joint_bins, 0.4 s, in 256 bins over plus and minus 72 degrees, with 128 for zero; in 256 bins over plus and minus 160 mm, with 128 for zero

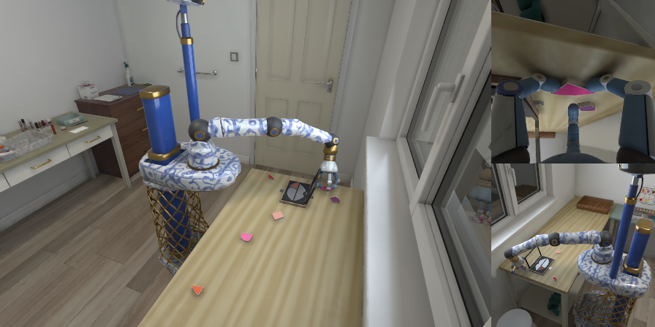R joints -26 83 12 31 -36 77 58, 650 209 8, 8 -41 -91, 94 -27 21, 44, tips 0 -30 132, 26 15 133, -26 15 133. Torso joints 547. Base. Camera 670 -980 809, -32 80 -50, 93 36 0

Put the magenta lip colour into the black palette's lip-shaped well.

139 128 137 125 136 122 116 80 128 128 128 128 128 128 128 128 128 128 128 128 128
